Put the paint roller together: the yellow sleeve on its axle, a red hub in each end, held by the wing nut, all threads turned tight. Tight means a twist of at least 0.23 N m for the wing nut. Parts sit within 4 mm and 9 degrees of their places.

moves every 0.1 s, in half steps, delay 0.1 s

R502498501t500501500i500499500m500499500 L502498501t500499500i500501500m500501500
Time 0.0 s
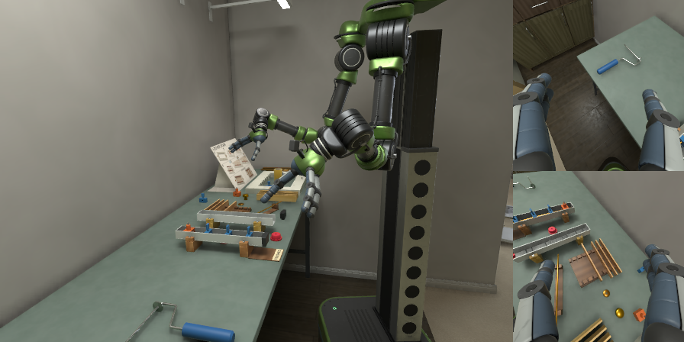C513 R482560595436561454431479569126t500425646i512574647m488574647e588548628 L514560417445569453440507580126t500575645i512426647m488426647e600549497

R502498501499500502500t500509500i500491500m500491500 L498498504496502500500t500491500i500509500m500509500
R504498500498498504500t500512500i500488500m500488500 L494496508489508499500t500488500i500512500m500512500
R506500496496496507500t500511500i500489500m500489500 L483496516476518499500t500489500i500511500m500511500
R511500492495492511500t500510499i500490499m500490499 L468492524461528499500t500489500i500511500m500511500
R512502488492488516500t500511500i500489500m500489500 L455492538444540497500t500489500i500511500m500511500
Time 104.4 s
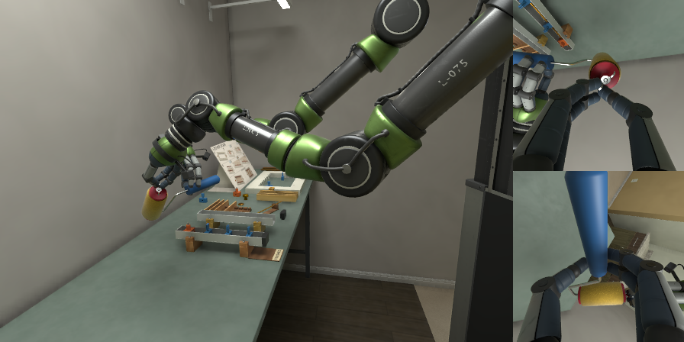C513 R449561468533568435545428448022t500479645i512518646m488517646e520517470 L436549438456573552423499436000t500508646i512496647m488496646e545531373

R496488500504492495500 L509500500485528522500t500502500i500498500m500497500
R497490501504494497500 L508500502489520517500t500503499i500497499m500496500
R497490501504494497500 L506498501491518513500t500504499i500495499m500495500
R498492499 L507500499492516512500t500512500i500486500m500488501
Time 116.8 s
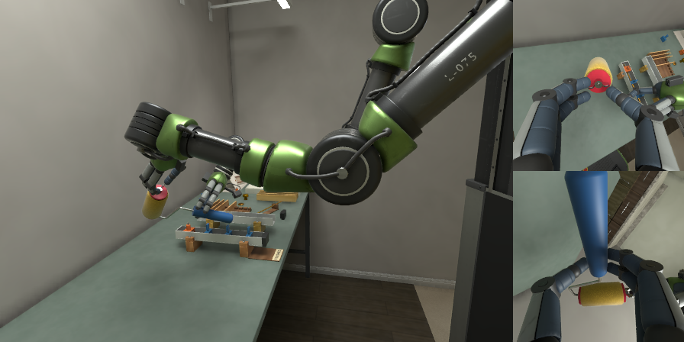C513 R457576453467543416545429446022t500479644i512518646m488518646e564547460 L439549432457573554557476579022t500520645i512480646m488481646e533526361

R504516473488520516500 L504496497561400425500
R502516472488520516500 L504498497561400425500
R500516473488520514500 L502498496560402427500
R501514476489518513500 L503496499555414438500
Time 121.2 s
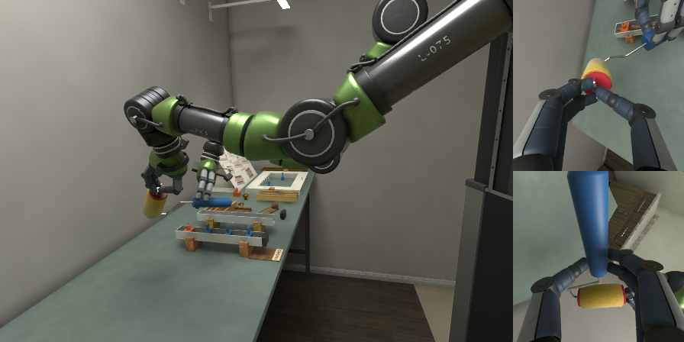C513 R456569461496559419545429446022t500479644i512518646m488518646e545538467 L436553435457571556572564473000t500505640i512487646m488493644e526514372

R488472516512478484500 L501500498437602578500t500482490i500522489m500515492
R484472514512478484500 L503500499436602580500
R483472512512478484500 L503498499438602581500
R482472509512478486500 L503498499438602581500
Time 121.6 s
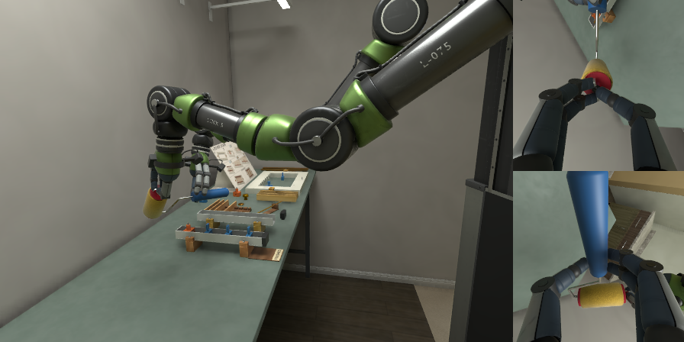C513 R454566464509564424545429446022t500479644i512518646m488518646e538533469 L436553435458572555521567429000t500505641i512487646m488494644e531518375

R482472509512478486500 L503498499438602581500t500483490i500521490m500514493
R480472508513478486500 L504498500438602581500
R480474508512478484500 L504496502439602579500
R479474507512478484500 L504496502442602578500t500487493i500516493m500510495
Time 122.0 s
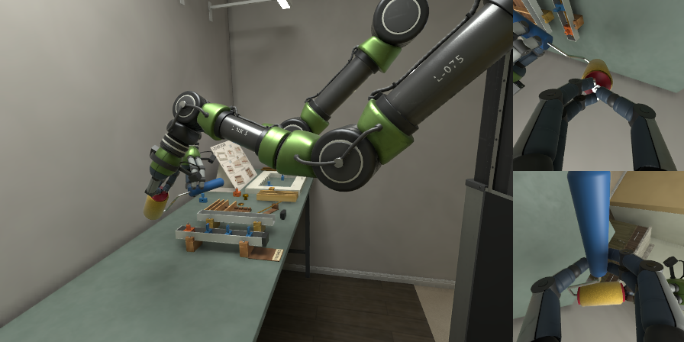C513 R452562467524567430545428446022t500479644i512518646m488518646e528525470 L436553435458573555452534419000t500505641i512488646m488494644e540527374

R481478506511480487500 L504494502448590570500t500495498i500505498m500503498
R485482504509484491500 L502496501460572558500t500501500i500499500m500499500
R491488500 L502494501474546539500t500502500i500498500m500498500
L503496499487524522500t500504500i500497499m500497500
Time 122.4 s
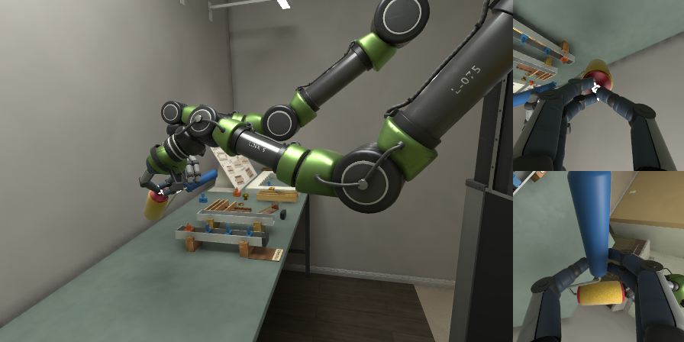C513 R448559469538569439545428447022t500479644i512518646m488518646e518515470 L436553435458573554412483455000t500506641i512486646m488493644e548534368

Lt500504500i500497499m500495500
L503498499500504504500t500504500
Lt500504501i500498500
R504496497500500500500
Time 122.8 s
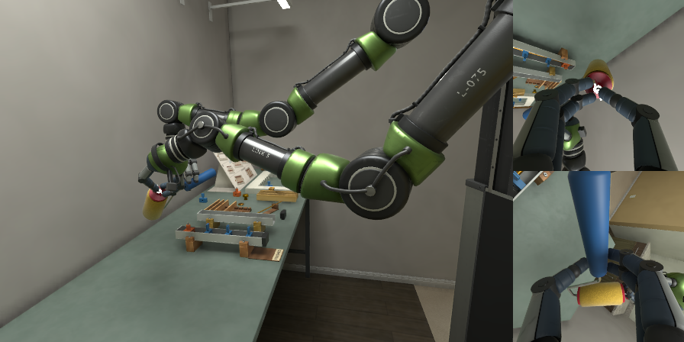C513 R448559469539569440545428447022t500479644i512518646m488518646e518514470 L436553435457572554411476462007t500510640i512483646m488489644e548535367

hold
hold
hold
L509490491
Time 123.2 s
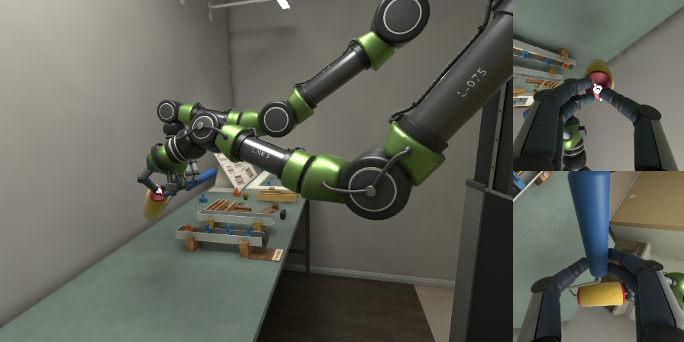C513 R448559469539569440545428446022t500479644i512518646m488518646e517514470 L436553435457572555411476462009t500511641i512483646m488488644e548535367

L513482486
R504496497499498502500 L514476480502502501500
R504498497 L512476479505500498500t500503502m500496501
R506500496496502503500 L509484482513486486500t500506503i500499501m500495502
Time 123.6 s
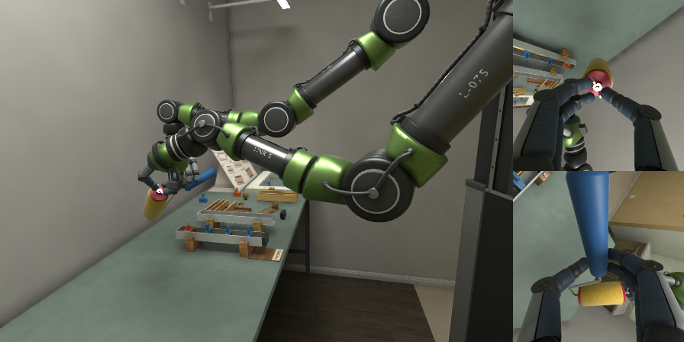C513 R448558469540569440545428447022t500479644i512518646m488518646e518514470 L437551433457572555411476462009t500512641i512483646m488488644e549536366

R512506495495508506500 L505490489525466472500t500506503m500494502
R517510493493512510500 L503496495536442453500t500505502i500499501m500496502
R520514490489516513500 L504498497546422438500t500503501
R522516486488518514500 L504498497553410428500t500502501
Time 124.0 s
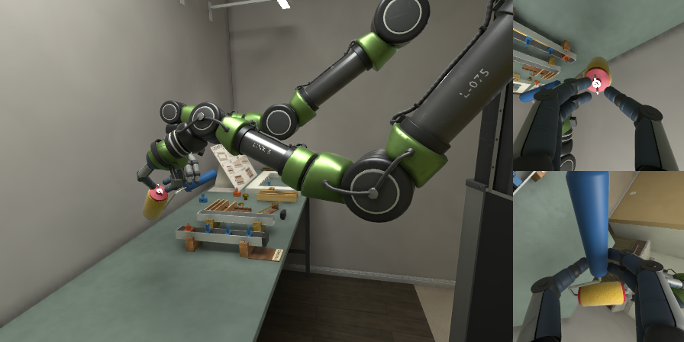C513 R449560468536569437545428447022t500479644i512518646m488518646e520517470 L438550432458571557415492447018t500517644i512482646m488483646e548535367

R523518485488520516500 L504498495555404424500t500502501m500499500
R523518485488520516500 L504498495556402423500
R521518484488520516500 L504498495557402421500
R520518483488520516500 L504498495557402421500
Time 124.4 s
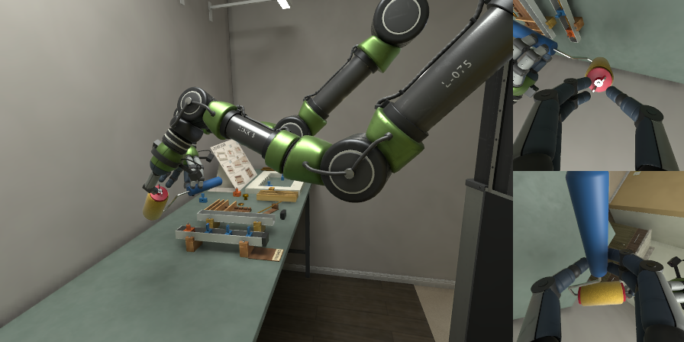C513 R452563466521567429546429446022t500479644i512518646m488518646e531528469 L438550432458570557466547418021t500520646i512481647m488481646e538526372

R520518483488518516500 L504498495557402421500
R518520482488520516500 L504496495557402421500
R518520482486520515500 L504496495557402421500
R517520479488520516500 L505496498557404421500
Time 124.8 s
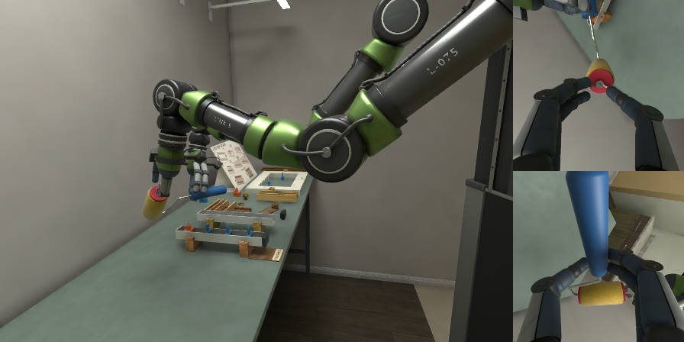C513 R454566464509564424546429446022t500479644i512518646m488518646e538533468 L438550432457570557527570434022t500520646i512481647m488481646e532520372

R517518479488518516500 L506498496558404422500
R515518478488518516500 L505496498558404422500
R515518478488520516500 L504498497559404420500
R513518478488520516500 L504496497559404420500
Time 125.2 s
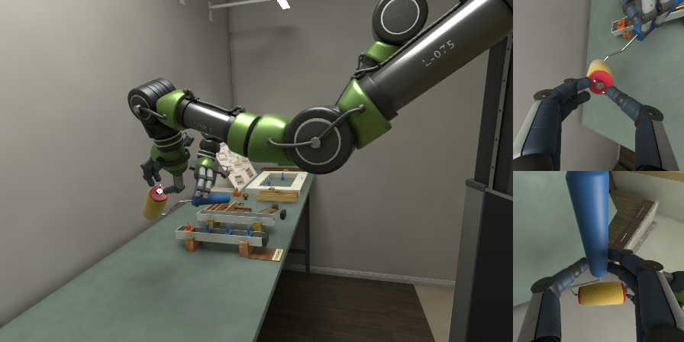C513 R456570461496559419546430446022t500479644i512518646m488518646e547539466 L438550432457571556579559486022t500520646i512481647m488481646e527517369

R511520478488520516500 L505498498559404420500
R509518478488520516500 L505498498558402422500
R510518476488520516500 L505496498560402423500
R510518476488520516500 L504498497560402423500
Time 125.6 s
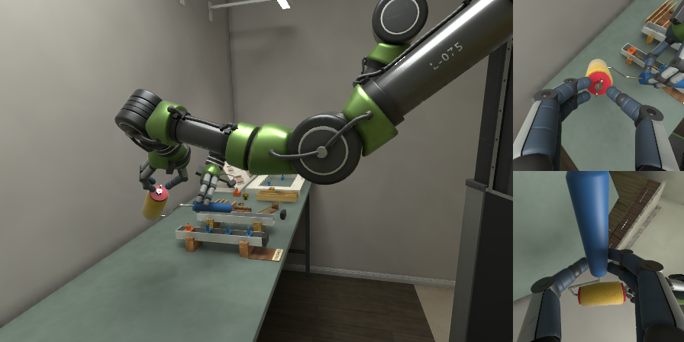C513 R457573457482553417546430446022t500479644i512518646m488518646e555544463 L438549432457571556587516547022t500520646i512481647m488481646e528520364

R508518475488520516500 L504496497561402421500
R506518474488520516500 L504496497561404421500
R504518473488520516500 L504498497560404423500
R503518475488520516500 L504498497559402424500
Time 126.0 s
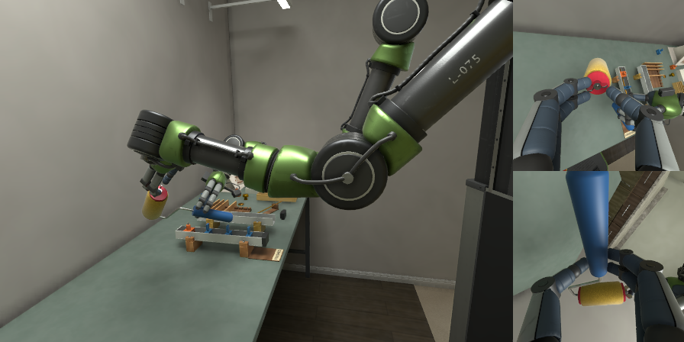C513 R457576454468545416546430445022t500479644i512518646m488518646e564547460 L438549432458572555544463582022t500520646i512481647m488481646e535528359

R503518475488518516500 L503498499559402424500
R503514477490518515500 L503496499557408430500
R501512476491516513500 L504496497553414437500
R500512478491516513500 L501494498548424443500
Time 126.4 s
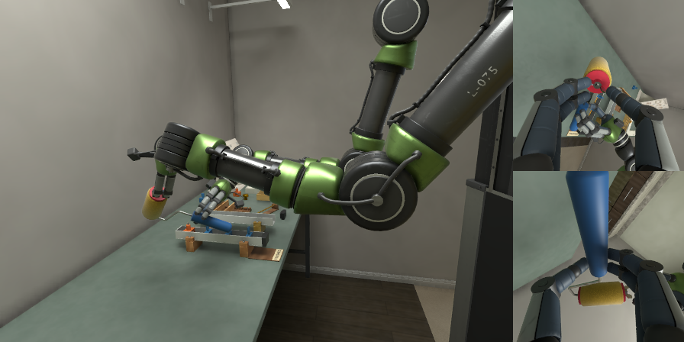C513 R457579450456536418546430445022t500479644i512518646m488518646e571549457 L438550432459572555477433571022t500520646i512481647m488481646e545536358

R501510480492514512500 L501494498543432450500
R501508485493512510500 L500492500535448461500
L503494499522466477500
hold
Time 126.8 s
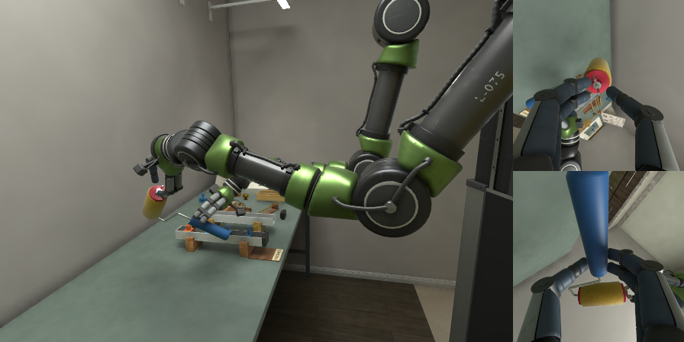C513 R456581447447529420546431444022t500479644i512518646m488518646e577551454 L438549432458571556433434534022t500520646i512481647m488481646e550539359

hold
L503498499501498498500
hold
hold
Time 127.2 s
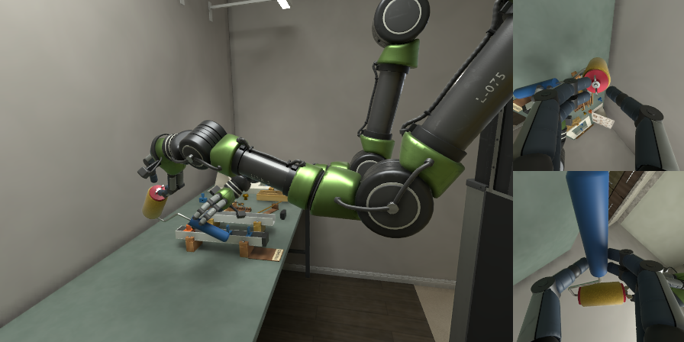C513 R456581446446528421546431444022t500479644i512518646m488518646e577551454 L438549432457571556430435529022t500520646i512481647m488481646e551539360

L503504504
L501510507
L497516510
L495518511t500496500i500504500m500504500
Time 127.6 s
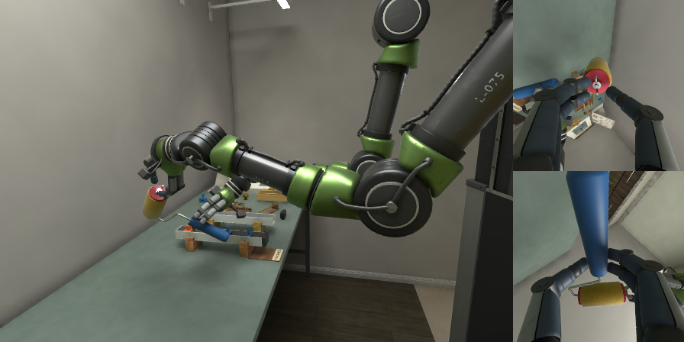C513 R456581446446528421546431444022t500479644i512518646m488518646e577551454 L438550433458571556430435529022t500520646i512481647m488481646e551539360

L493516510t500495500i500505500
L496512509499504502500t500495500i500505500m500504500
R503494504504496497500 L498506504489518513500t500495500i500505500m500504500
R503490508505492494500 L502502501478536527500t500496500i500504500m500504500
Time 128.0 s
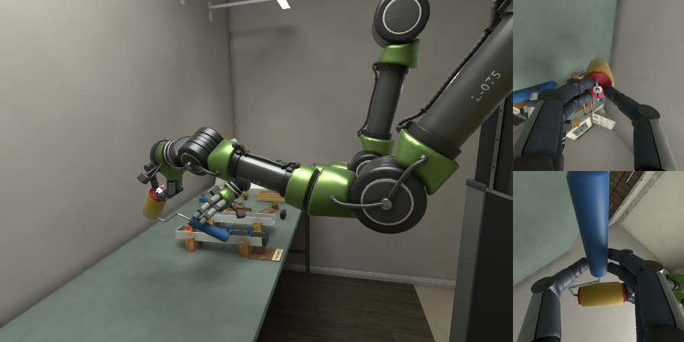C513 R456581447446528421546431444022t500479644i512518646m488518646e577551454 L436553435458571557431434532012t500515646i512486647m488485646e549538361

R505484513509488491500 L503500499468554542500t500499500i500501500m500500501
R505482516510484489500 L503498499463566553500t500492496i500506497m500505498
R504480520511482487500 L504498502457576561500t500484492i500512494m500510495
R502478523512480486500 L504498502450586569500t500479489i500516492m500514493
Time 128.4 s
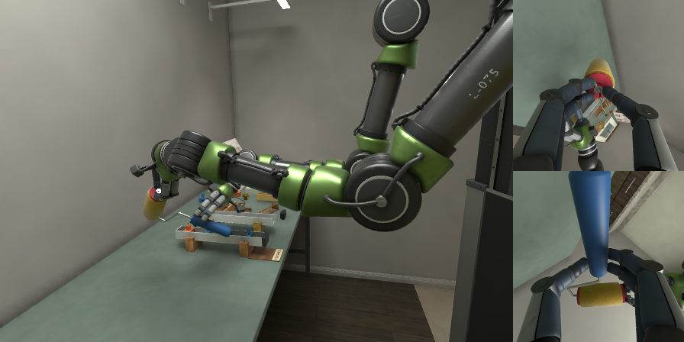C513 R457579449454536418545431444022t500479644i512518646m488518646e572550456 L436554435458572556464431563006t500512644i512488646m488490645e545536360

R501476525512478486500 L504496502446596578500t500479489i500518492m500513494
R501472525512478484500 L504496500442602581500t500477487i500523489m500514493
R498472526514476485500 L504496500442604583500i500524488m500515493
R499472524515476483500 L504498497440604582500t500483491
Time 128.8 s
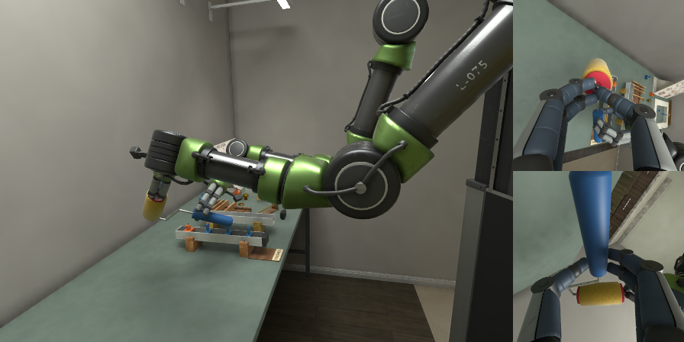C513 R457576454468545417545430445022t500479644i512518646m488517646e564547460 L436553436457571556532454583000t500505641i512488646m488494643e536529360

R497472523515476483500 L504498495438604581500t500485492m500513494
R497470523515476483500 L504498495438604581500t500486493i500523489m500512494
R496470522513476482500 L505500498436604580500i500522489m500511494
R494470522512476484500 L505500498436604580500t500487494i500521490m500510495
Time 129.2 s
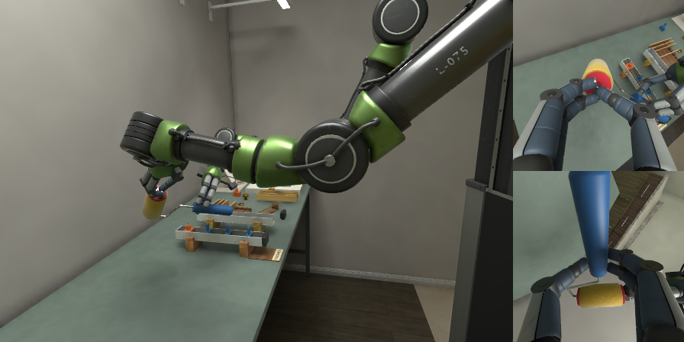C513 R457573457482553417545430445022t500479644i512518646m488517646e556544463 L436553435457570557580500561000t500506641i512489646m488494643e529522363

R492470521512476484500 L504500497436602580500t500488495
R490470520515476483500 L504500497436602580500t500489495i500520490
R488470516515476483500 L504500497435602582500t500490496m500509495
R486470515515476483500 L504500497435602582500t500491497i500519491m500508496
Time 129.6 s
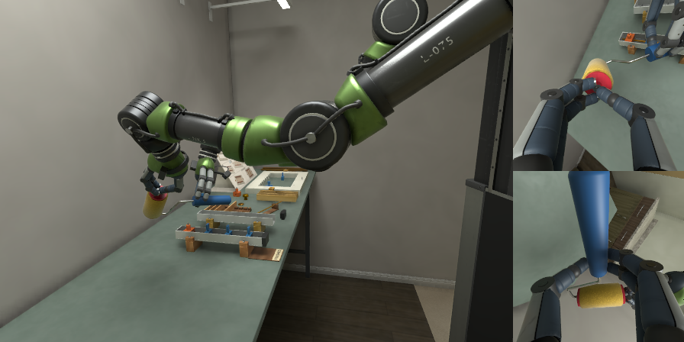C513 R455569462498560420545429446022t500479644i512518646m488518646e546539466 L436553435458570557586551501000t500506642i512488646m488494643e525515368

R485470513513476482500 L505500498435602582500t500485492i500524487m500513493
R483470512513476482500 L504500500436604585500t500480489i500528484m500517490
R484472510512478484500 L504500500439598579500t500479488i500529483m500518490
R486474506509482487500 L504500502449584568500i500530483
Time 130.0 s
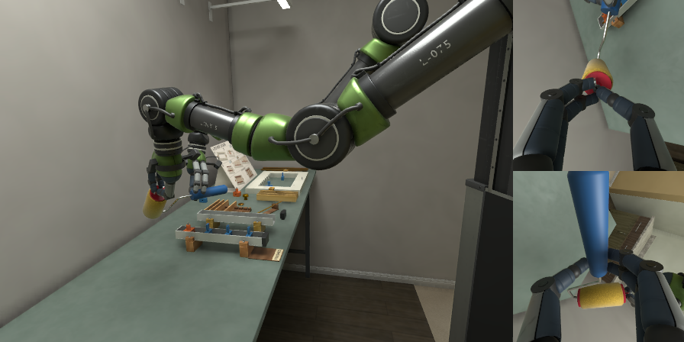C513 R453565465515566426545429446022t500479644i512518646m488518646e536532469 L436554434458571557540571442000t500506642i512488646m488495643e528516373

R487478503508484488500 L504500502457568557500
R488482501507486490500t500529486i500473487m500472486 L504498502465558549500
R488484501506488492500 L504498502469554545500
R488486501506488492500 L504496502470554543500
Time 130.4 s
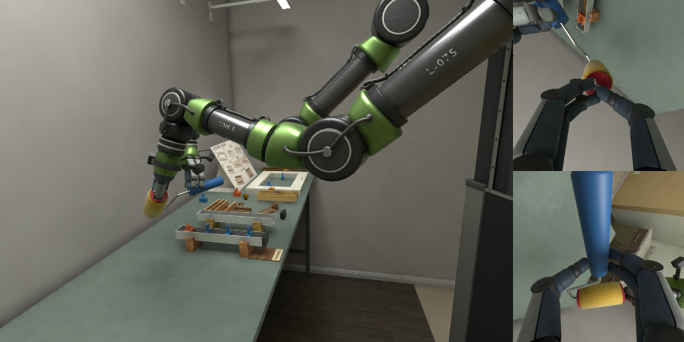C513 R451562467525568431545429446021t500480644i512519647m488518647e528525470 L436554434458572556492558419000t500506642i512489646m488497643e534521374

R488486501506488492500 L504496502470554543500
R488486501504488491500 L502496501471554546500
R488486501504488491500 L502498501471554546500i500530482m500514492
R488486501504488491500 L502496501471556546500
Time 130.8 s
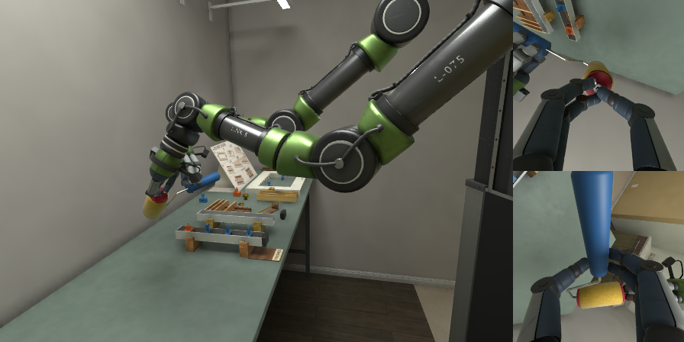C513 R449560468533569436545429446021t500480644i512519647m488518647e523520470 L436554434458572556457538418000t500506642i512489646m488498642e538526374

R491486500506490492500 L504494502473550542500
L504496502481536531500
R499492497501496498500
hold
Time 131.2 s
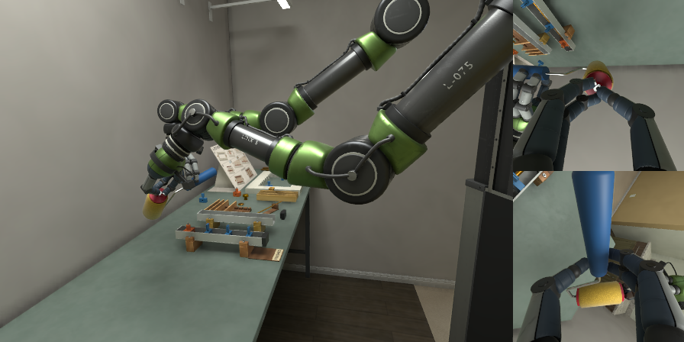C513 R448558469539570440544428446021t500480644i512519647m488518647e518514470 L436554434458572555433516428000t500506643i512488647m488498643e543530371

Li500531481m500513492
hold
L504498497500500500500
hold
hold
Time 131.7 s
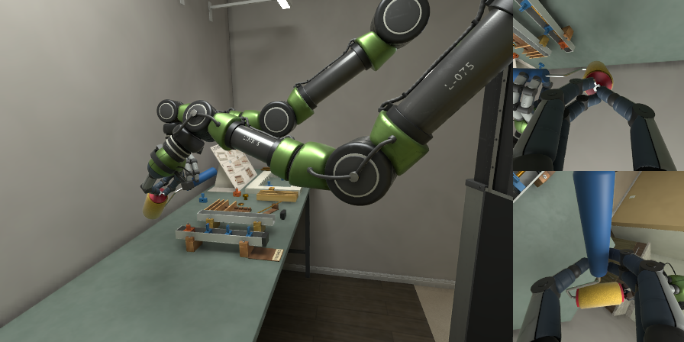C513 R448558469540569440544428446021t500480644i512519647m488518647e517514470 L436554434457572555432515428000t500506643i512488647m488498643e543530371

hold
Lt500480489i500530483m500512493
L503496499501504503500t500490496i500516493m500506497
L504494502503506504500t500501500i500500501m500499500
Lt500502500i500498500m500498500
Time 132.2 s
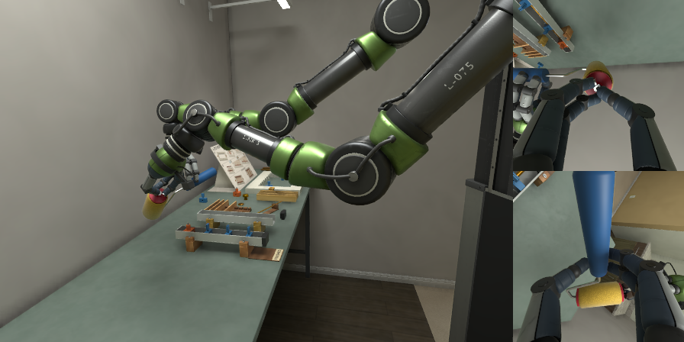C513 R448558469540570440544428446021t500480644i512519647m488518647e517514470 L436554434457572555432515428000t500507643i512488647m488498643e544531371

L504496500501506503500t500503500i500497500m500497500
L503498499t500503500i500496499m500496500
R504498497t500528487i500472486 Lt500510501i500492499m500488502
Lt500514502m500487503
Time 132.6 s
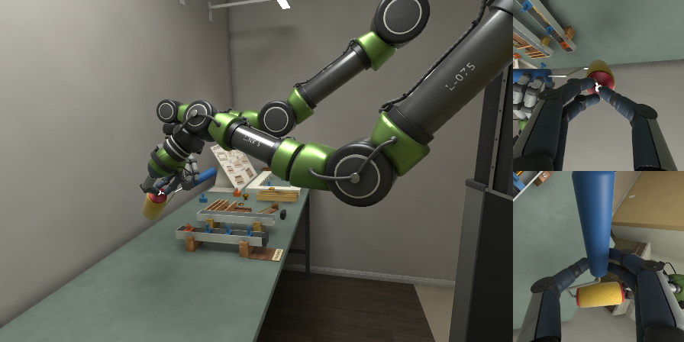C513 R448558469540569440544428446021t500480644i512519646m488518647e517514470 L436553435458571556431515429003t500510643i512485647m488495643e544531371

Lt500516502i500495500m500487503
Lt500512502
Lt500502501m500495501
Lt500498501m500497501
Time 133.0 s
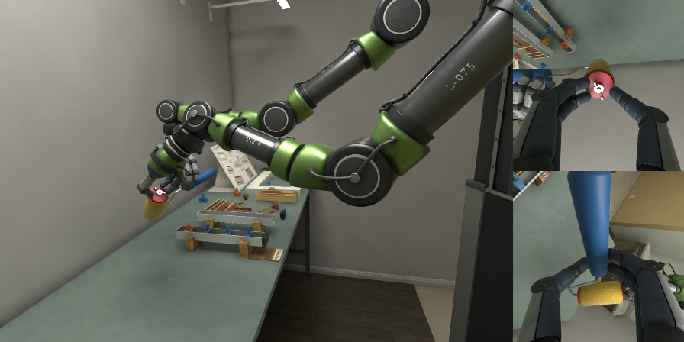C513 R448558469540569440544428446021t500479644i512518646m488518647e517514470 L436554435458571556430515430028t500526645i512480646m488482646e544531371

Lt500496500
hold
hold
R499504502 L504496495
R496512507 L506492492
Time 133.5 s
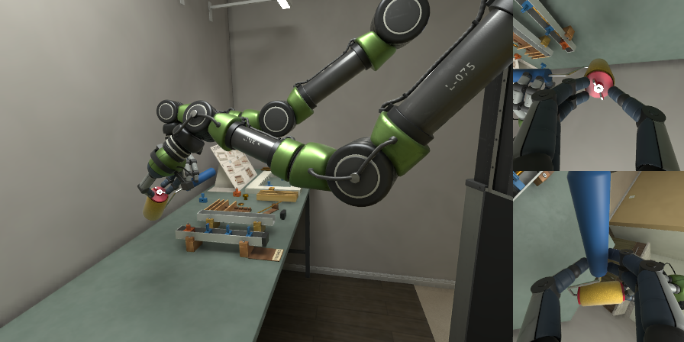C513 R448559469540569440544428447022t500479644i512518646m488518646e517514470 L436554435458571556430515430026t500522645i512479646m488480646e544531371

R491522509502502501500 L511486487
R492530503505506504500 L513480482
R503532481511512510500 L510474476502498501500
R513532455515520514500 L504472469503498499500
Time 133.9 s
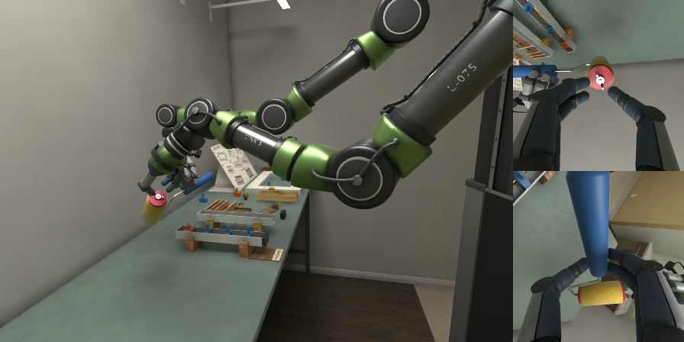C513 R446563470538570440544429445022t500479644i512518646m488518646e516512471 L437552433458571556430514430026t500522645i512479646m488480646e545532370

R524530434520526519500 L487472463505496498500
R528530420523530522500 L472476457505494498500
R532532416524532523500 L457478452507490499500
R532532413524532523500 L450482448508490497500
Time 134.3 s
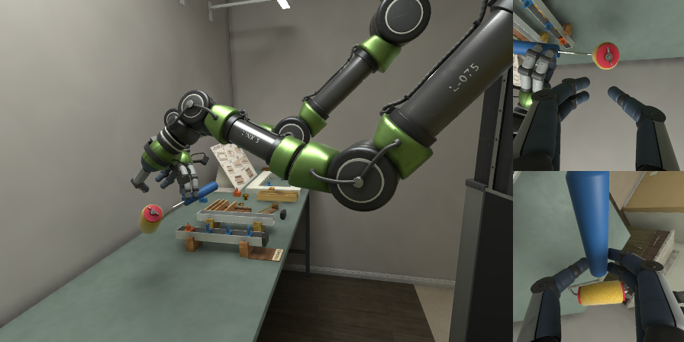C513 R448568460522580445542441431021t500479644i512518646m488518646e526525464 L434548427457570557432517428026t500522645i512479646m488480646e544532368

R532532413524532523500 L445482444508488497500
R531534415524532523500 L445480444508488497500
R531534415524532523500 L446480442510488498500
R531534415524532523500 L447480440510488498500
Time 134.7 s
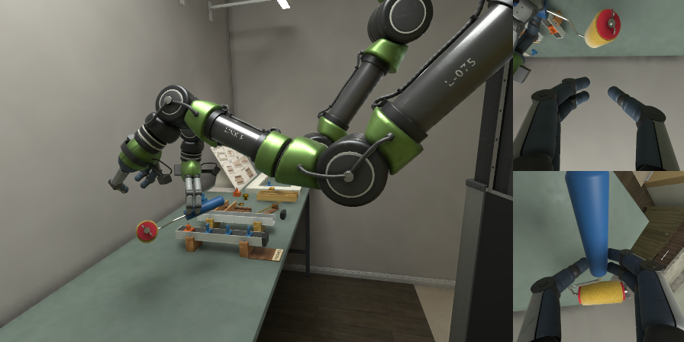C513 R452575447502589455534457417021t500479644i512518646m488518646e540537454 L425545419454568557437521425026t500522645i512479646m488480646e538529366

R530538417525532526500 L449478440509488500500
R527546422525532526500 L450478438507488499500
R525564435524532523500 L452478439507488499500
R520582450524532523500 L456480440507490499500
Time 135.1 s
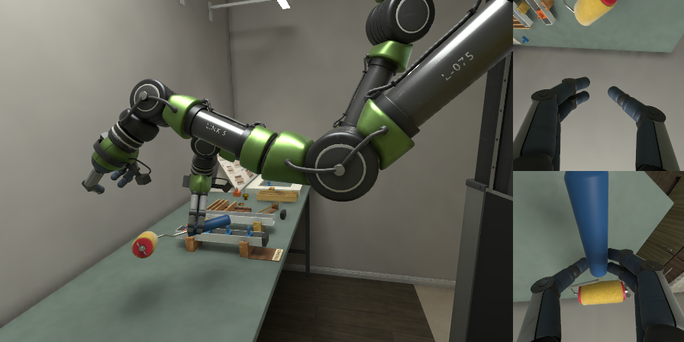C513 R456582434483594469523474406021t500479644i512518646m488518646e553544446 L416542410451566557443525422026t500522645i512479646m488480646e533525363

R513604469524532523500 L459480447507490499500
R509616482524532523500 L464482451507492499500
R506614492523528522500 L471484459507492499500
R506602496519526520500 L477488469
